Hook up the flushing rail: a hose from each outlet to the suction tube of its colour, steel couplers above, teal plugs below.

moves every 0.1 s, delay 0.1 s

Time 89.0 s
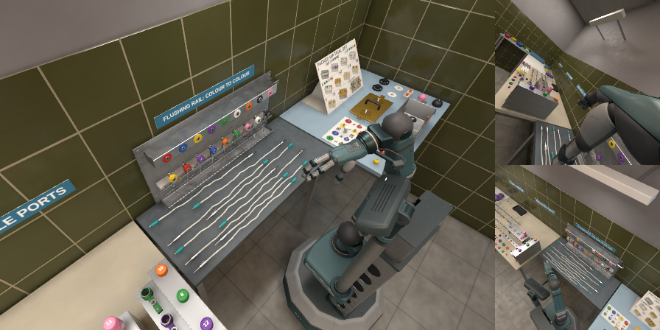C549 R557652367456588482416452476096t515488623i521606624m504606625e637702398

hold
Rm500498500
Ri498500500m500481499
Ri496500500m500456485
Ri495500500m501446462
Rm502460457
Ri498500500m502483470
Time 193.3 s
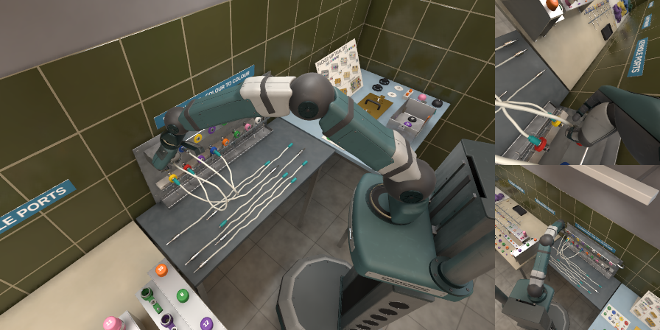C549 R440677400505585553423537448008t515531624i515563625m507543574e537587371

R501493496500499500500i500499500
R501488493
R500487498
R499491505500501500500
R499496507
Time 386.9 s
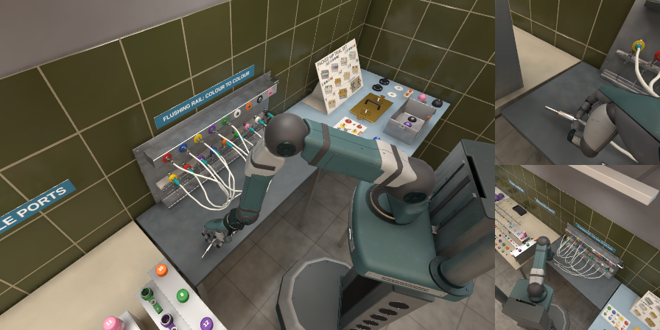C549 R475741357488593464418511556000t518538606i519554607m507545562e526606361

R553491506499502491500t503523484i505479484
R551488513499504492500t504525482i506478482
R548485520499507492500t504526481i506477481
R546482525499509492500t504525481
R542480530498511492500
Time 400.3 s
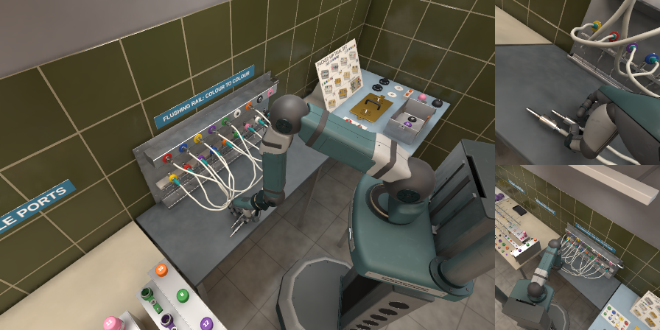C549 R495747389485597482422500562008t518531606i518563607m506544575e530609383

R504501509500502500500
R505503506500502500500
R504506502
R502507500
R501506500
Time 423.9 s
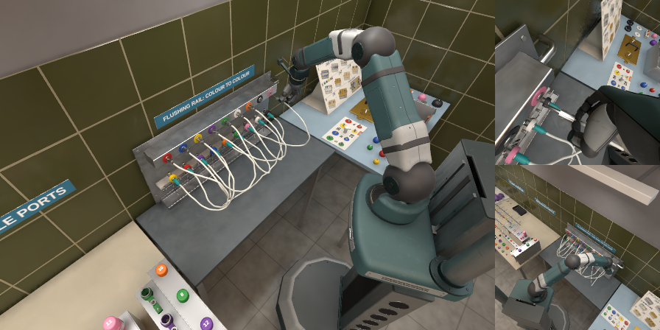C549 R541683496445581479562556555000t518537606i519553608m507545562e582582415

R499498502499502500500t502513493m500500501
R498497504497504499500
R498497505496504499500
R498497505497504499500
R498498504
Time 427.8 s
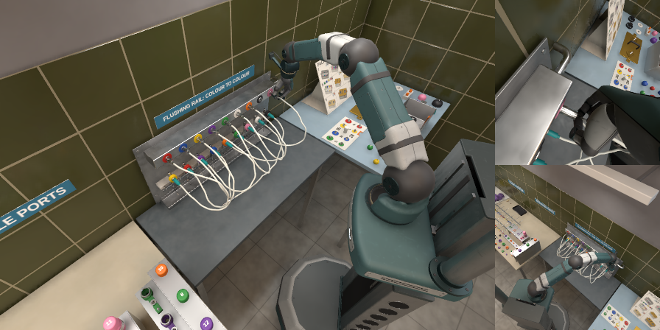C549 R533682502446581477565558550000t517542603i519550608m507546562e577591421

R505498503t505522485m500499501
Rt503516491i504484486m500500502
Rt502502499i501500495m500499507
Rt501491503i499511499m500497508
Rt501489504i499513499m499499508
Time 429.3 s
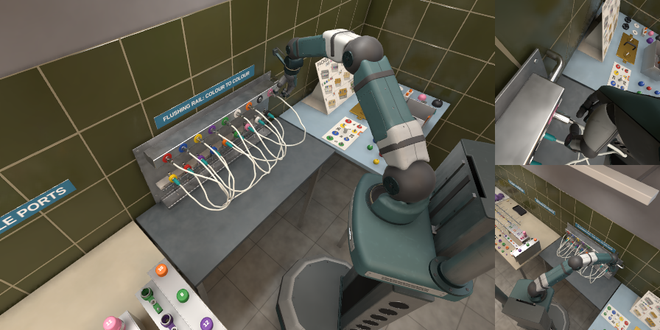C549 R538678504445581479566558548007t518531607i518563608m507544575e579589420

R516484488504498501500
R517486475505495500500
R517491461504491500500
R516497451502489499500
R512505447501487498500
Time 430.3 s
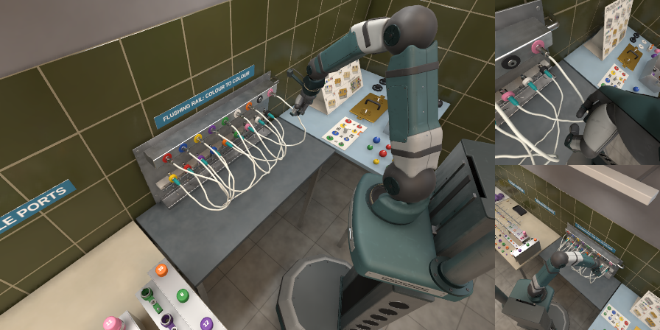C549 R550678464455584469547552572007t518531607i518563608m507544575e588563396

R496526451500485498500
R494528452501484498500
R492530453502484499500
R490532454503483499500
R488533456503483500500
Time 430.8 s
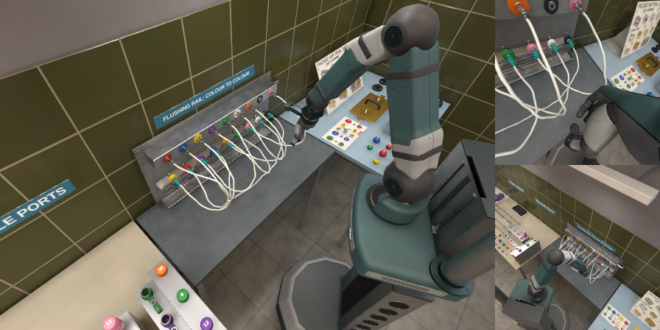C549 R548693438468586460526549584007t518531607i518563608m507544575e586561390

R486534458504482501500
R485534461506482502500
R484534463506482502500
R483533466507483503500
R483532469508483504500
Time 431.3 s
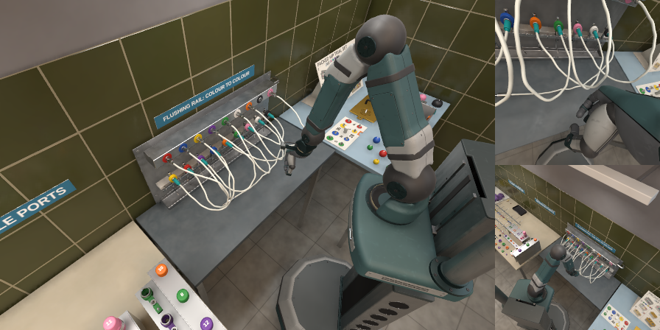C549 R542711417480589460495540591007t518531607i518563608m507544575e574567394

R483530473509484505500
R482529475510484506500
R482527478510485507500
R482526480511486508500
R482524484512488510500
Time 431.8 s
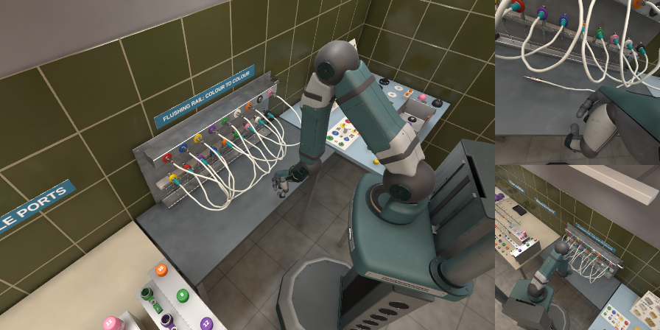C549 R533727405481593470465522591007t518531607i518563608m507544575e555582398

R483522487512489511500
R483519490512490511500
R484517492513491512500
R484514494513492513500
R485512497513494514500
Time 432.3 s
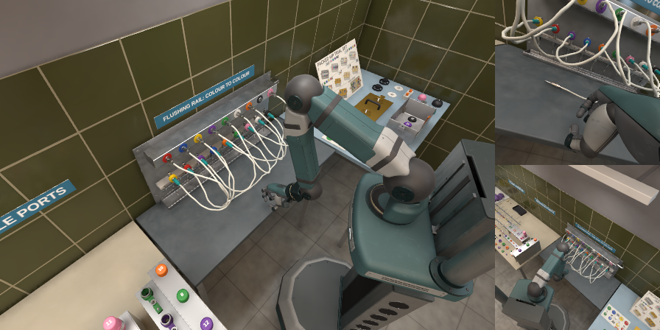C549 R524737399467593486446493584007t518531607i518563608m507544575e540604399

R486509500513495514500
R487507501513496514500
R485505504511497513500
R483503507509498511500
R477501512505499506500
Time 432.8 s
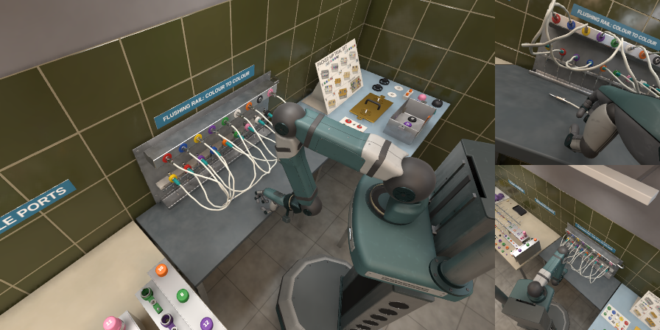C549 R516741401446584502445463575007t518531607i518563608m507544575e533626399

R471500515502499502500
R468500517
R468500518
R470499517498500497500
R473500515495500492500
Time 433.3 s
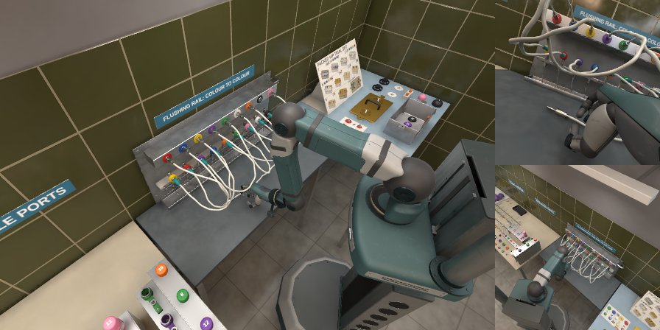C549 R500741409444582504445459573007t518531607i518563608m507544575e533625398

R479500511493500488500
R485500508491500485500
R488500507490500483500
R490500506490500483500
R492500505492500487500
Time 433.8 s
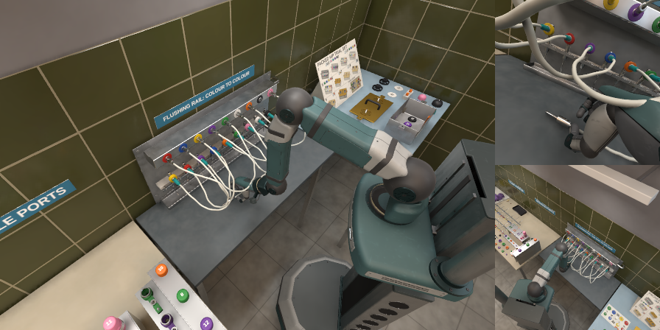C549 R491742414465593491438484577007t518531607i518563608m507544575e535612396

R494500504495500490500
R497500502497500494500
hold
hold
R497505496501498499500
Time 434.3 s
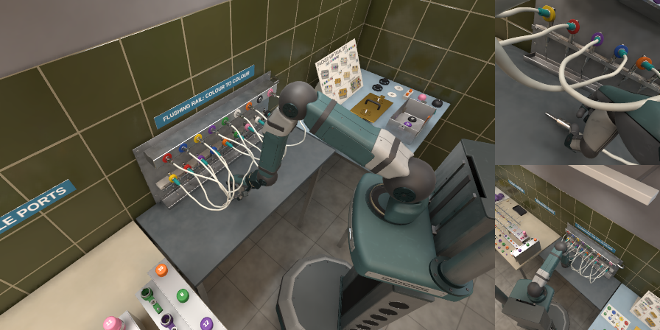C549 R489742414476596484437497577007t518531607i518563608m507544575e536607395

R494510493501496499500
R495512495
R498511498
R500507499
hold
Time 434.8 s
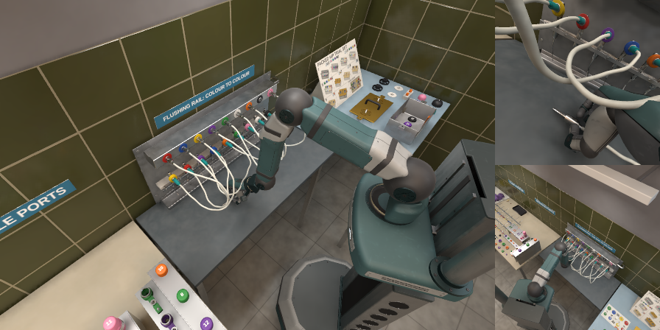C549 R488747412478596484434497575007t518531607i518563608m507544575e534611394

R502500497
R505500494500499500500
R506500493
R507500494
R508500499
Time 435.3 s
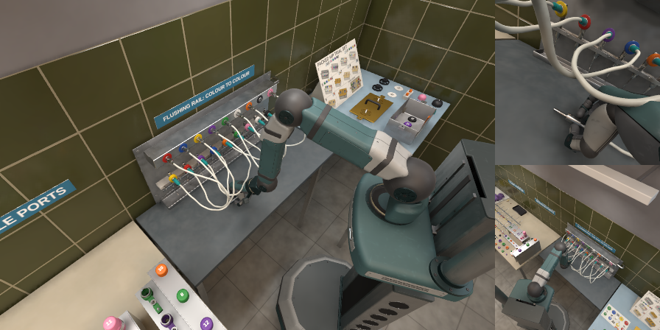C549 R490748410478596484433497575007t518531607i518563608m507544575e534612394

R509501505500502499500
R506503506
R502506504
R500507501
R500506500
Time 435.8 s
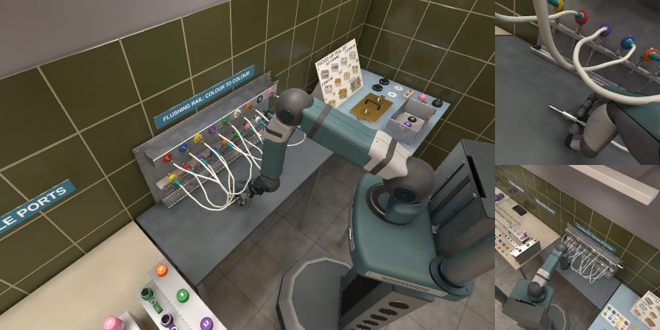C549 R492749412478596484435497576007t518531607i518563608m507544575e534612395

R500503500
hold
hold
R501502501500501500500
R503502503t499499501
hold
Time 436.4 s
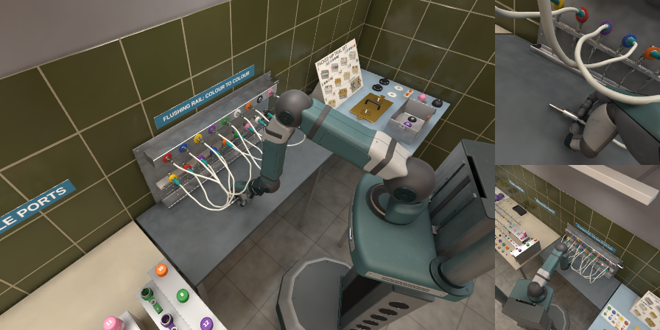C549 R493750412478596484435498576007t518532606i518563608m507544575e534613395

hold
hold
Rt498498502
Rt498503501i500495500
R500503500t499504501
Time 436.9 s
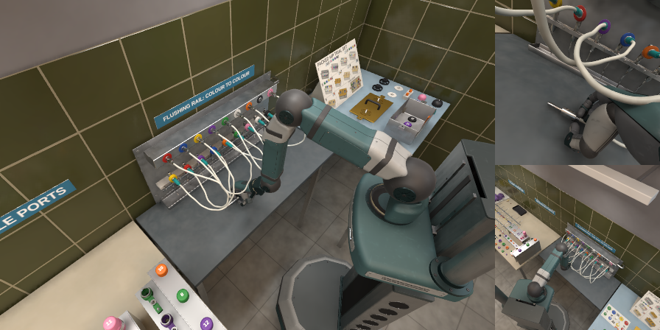C549 R493750412478596484435498576006t519532606i518562608m507544575e534613396

Ri501495500
Ri501495500
Ri501495500
Rt499502499i500496498m500500499
Rt501514492i503486491m500500497
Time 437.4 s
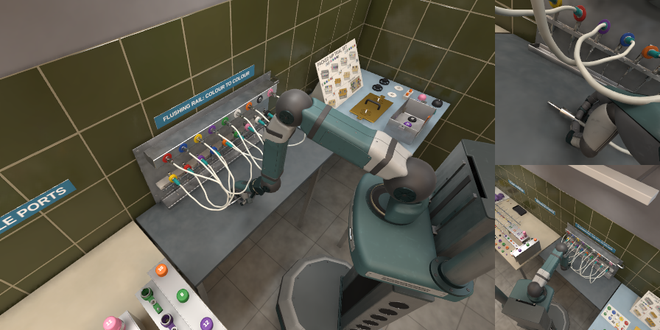C549 R493750412478596484435498576000t519535606i519555608m507544575e534613396

Rt502523485i505479484
Rt503524484i506478483m500500497
R500498500i505478483m500500497
R500492500m500500497
R499484500t503522486i505479485m500500497
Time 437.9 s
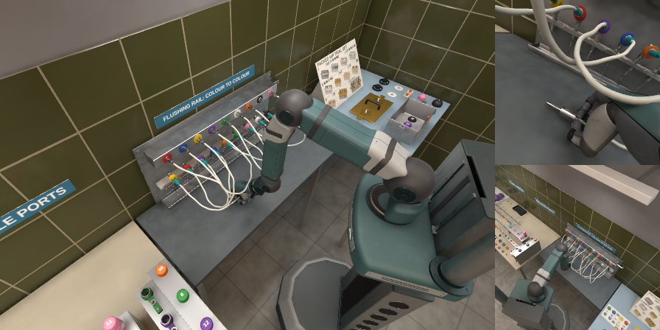C549 R493750412478596485435498576000t519538604i519554606m507544570e534613396

R499479500t502519489i504482488m500500497
R500479500t501515491i503484490m500500497
R500483500t501512494i503487493m500500497
R500490500m500500497
Rt501515491i503484490m500500497
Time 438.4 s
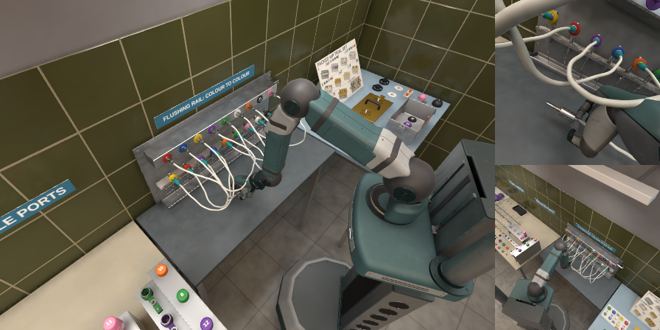C549 R493740413478596485435497576000t518538605i519554607m507544565e537605395

Rt502518489i504482488m500501498
Rt503521486i505480485
Rt503523484i505478483
R500500499500500501500t504525482i506477481
R502500498502500504500
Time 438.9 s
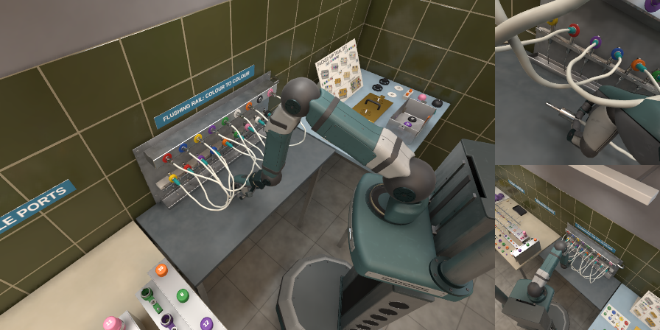C549 R493740412478596485435497576000t518538605i519553607m507545563e537604394

R506500497505500508500t503525482
R509500496508500513500
R511500494509500516500
R512501493510500517500
R514501492510500517500
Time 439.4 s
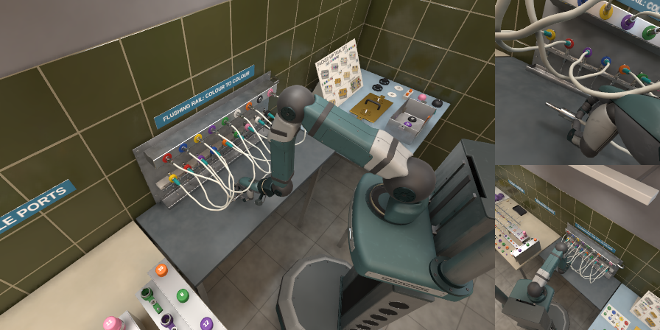C549 R496740411459591496438475575000t518538605i519554607m507545563e535610396

R521501489508500513500
R527501485505500508500
R531501483502501504500
R532500483
R528500486499501500500
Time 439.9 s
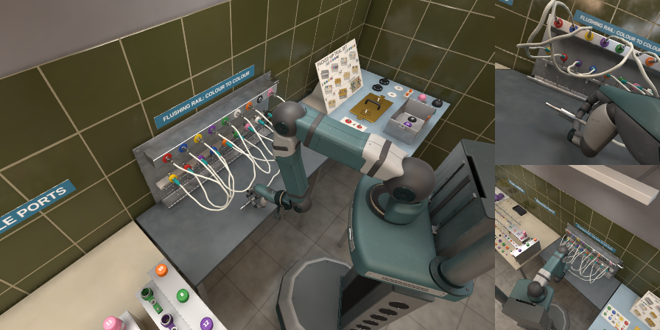C549 R509740404444583505444458572000t518538605i519554607m507545563e533624398

R521500489498501498500
R512499493494501494500t503524484i505477483
R506496497490502489500t502520487i504480486m500501499
R504493499487503486500t502517490i504483489m500501498
R504489500486504486500t501516490i503484489
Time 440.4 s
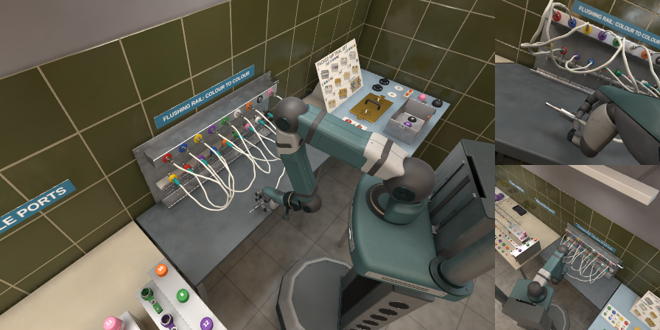C549 R517739400454589497443472577000t518538606i519554608m507545562e534621398

R506485500486504486500t502519488i504482487m499500500
R508482500487505486500t503521486i505480485m500500501
R509477500487505486500t503523484i505478483
R510473502487507486500t504525481i506476480
R513467504487508487500
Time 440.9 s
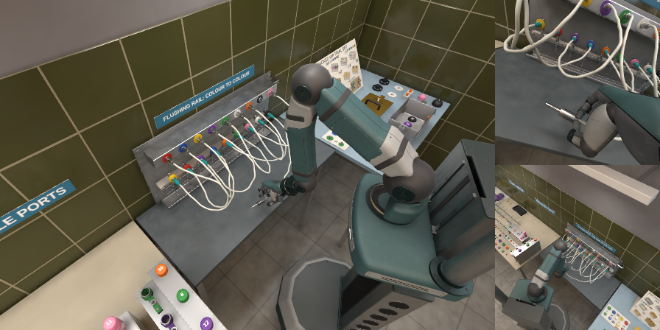C549 R522730399476594478447506585000t518538605i519554608m507546562e542595394

R516463506487510487500
R519458509488512489500m500499501
R520454513489513490500
R522452518490515492500
R523452523492517494500
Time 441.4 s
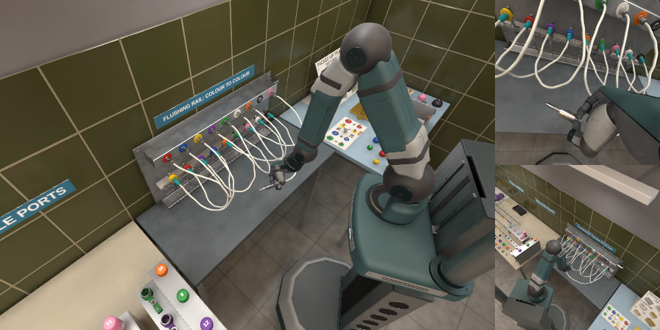C549 R531708403488591461470534589000t518538605i519554608m507545563e564568386

R524456529494518496500
R523459534495519498500
R521465538497520500500
R519470542498520501500
R518476547499519501500i506476481
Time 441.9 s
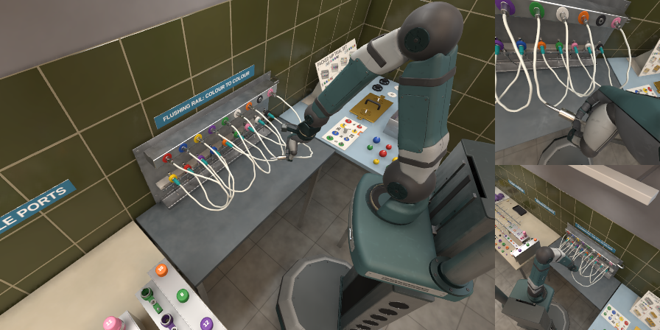C549 R542687418476588459503543590000t518538605i519553607m507545563e586556376

R515481551500519502500
R511488555500520503500
R507494557500520503500
R501500558499519503500
R496504558498518503500
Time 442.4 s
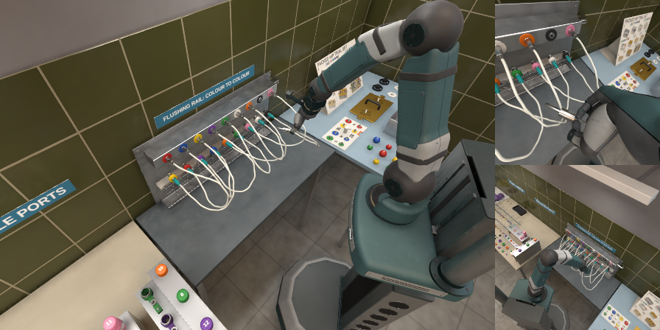C549 R546679445459586469532545583000t518538605i519553607m507545563e590557382

R490506557497518503500
R483507555497517503500
R477507551495517502500
R473506546494516502500
R474504535495512501500
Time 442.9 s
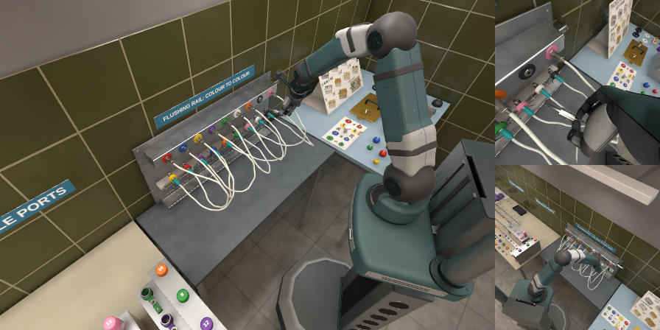C549 R537682474447582476554554565000t518538605i519553607m507545563e582568401

R479502524497507501500
R488500512
R496500503500501500500
Rt503524483i505477482
Rt503521487i505480486m500501499
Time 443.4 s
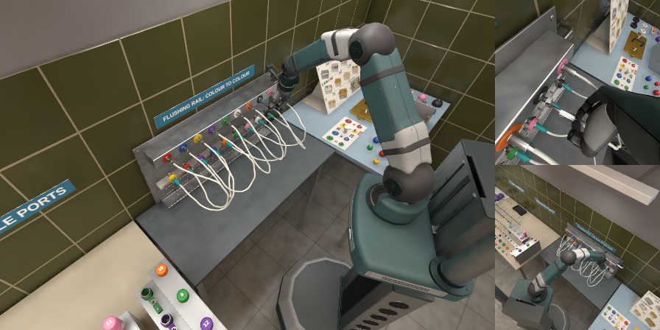C549 R529683483445580478559557557000t518538605i519553607m507545563e577577409

R500499500501500500500t502517490i504483489m500501498
Rt501513493i503486492
Rt501513493i503487492
R500500500500500500500m500500501
hold
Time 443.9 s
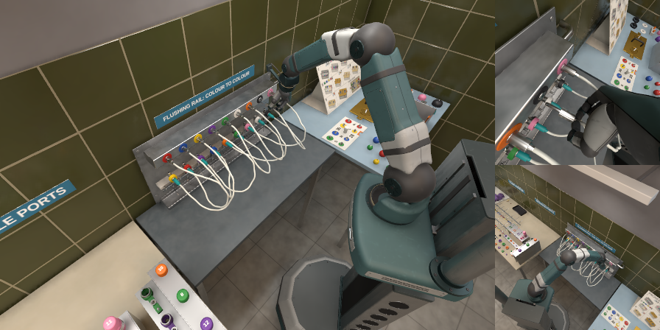C549 R529683483444580478559556558000t518537606i519553608m507546561e577577409

hold
R499499502499502500500
R499498504497503499500
R499497504496504499500
R499498504497504499500
R498498503
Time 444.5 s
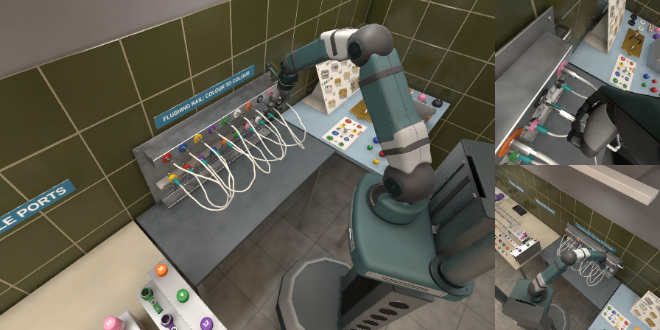C549 R529682484444580478562558553000t518537606i519553608m507546562e577578410

R497499503
R496500504
R496500504
hold
hold
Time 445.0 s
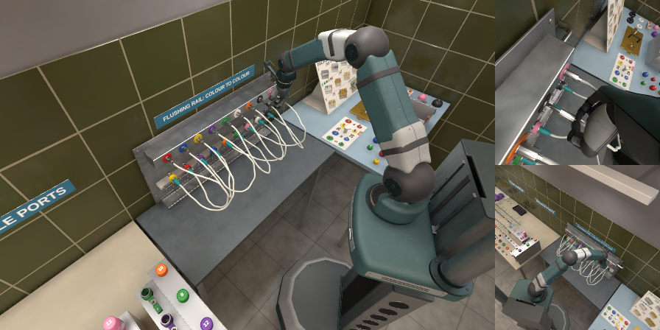C549 R527682486444580478563558552000t518537606i519553608m507546562e576580411

hold
R500500500
hold
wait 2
R500499501
R500498501
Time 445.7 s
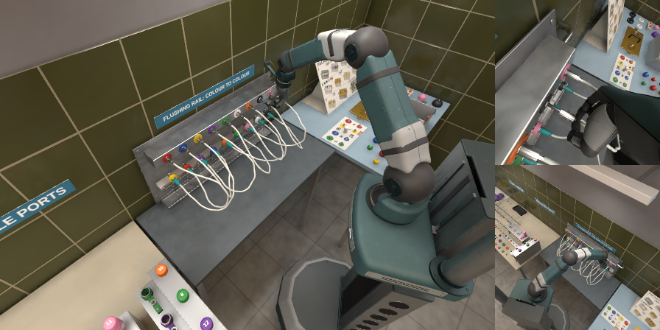C549 R527682486444580478563558552000t518537606i519553608m507546562e575580411

R500498502
R497499505500499500500
R493500507
R491500508
R490499509500499500500t502515492i503486491m500499501
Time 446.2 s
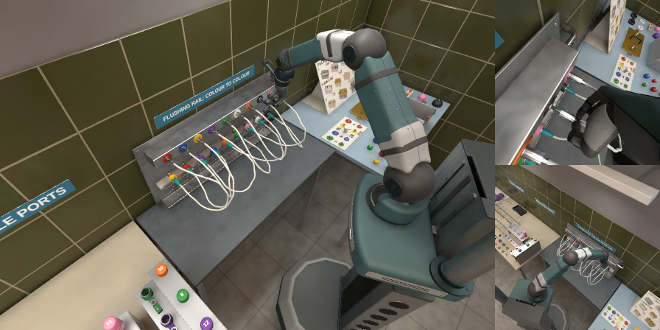C549 R525682488444580477562558552000t517537606i519554608m507546562e575581412

R489500509t503517490i504483489
R488499510t504519488i505481486
R487499512t505521486i505479484
R486499513501499500500t506523484i506477481
Rt506525482i506475479
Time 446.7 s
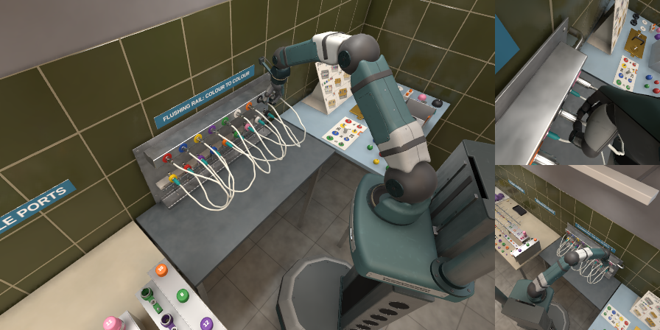C549 R522682491445580476562559552000t515539605i519554608m507545563e573586415

R492498507
hold
hold
hold
hold
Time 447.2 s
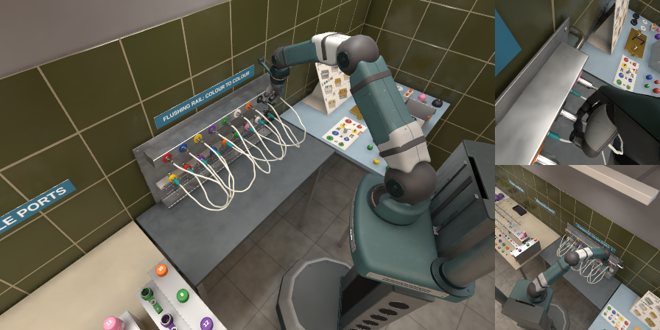C549 R522682491444580477563559552000t515540605i519554608m507545563e572586415

R492499507501498500500
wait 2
R494499506
R497499503501499500500
R500499501
R503499498
R504498498
